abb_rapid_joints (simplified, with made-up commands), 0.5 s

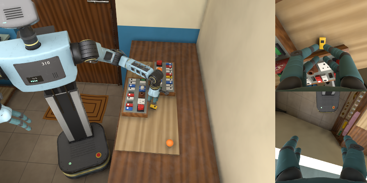R joints 127 44 -101 115 -60 92 159, 380 -129 427, 0 0 -100, 0 100 0, 112, tips 19 -66 131, 19 66 131, -19 66 131, -19 -66 131. L joints -40 29 52 105 -132 95 -74, 179 573 93, -1 -1 -100, 76 -65 0, 10, tips 19 13 131, 19 -13 131, -19 -12 131, -19 13 131. Torso joints 806. Base. Camera 926 226 1132, -62 20 -76, 30 95 0
T_ROB_R: MoveAbsJ [126.5,43.6,-101.2,114.8,-60.3,92.4,159.2], v10, fine, tool0;
T_ROB_R: g_MoveTo 111.7;
T_ROB_R: Set_thumb [18.6,-65.9,131.1];
T_ROB_R: Set_index [18.6,65.7,131.2];
T_ROB_R: Set_middle [-18.6,65.7,131.2];
T_ROB_R: Set_ring [-18.6,-65.7,131.2];
T_ROB_L: MoveAbsJ [-40.1,29.1,52.5,104.8,-132.3,94.9,-73.9], v10, fine, tool0;
T_ROB_L: g_MoveTo 9.7;
T_ROB_L: Set_thumb [18.6,12.6,130.8];
T_ROB_L: Set_index [18.6,-13.3,131.1];
T_ROB_L: Set_middle [-18.6,-12.4,131.1];
T_ROB_L: Set_ring [-18.6,12.7,131.2];
Set_torso [806.4];
Set_base [0.0,0.0,0.0];

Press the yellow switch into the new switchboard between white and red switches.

T_ROB_L: MoveAbsJ [-38.9,29.6,50.4,102.7,-133.0,92.7,-74.6], v30, fine, tool0;
T_ROB_L: g_MoveTo 9.5;
T_ROB_L: Set_thumb [18.6,12.5,130.8];
T_ROB_L: Set_index [18.6,-13.1,130.7];
T_ROB_L: Set_middle [-18.6,-12.1,131.0];
T_ROB_L: Set_ring [-18.6,12.3,131.1];
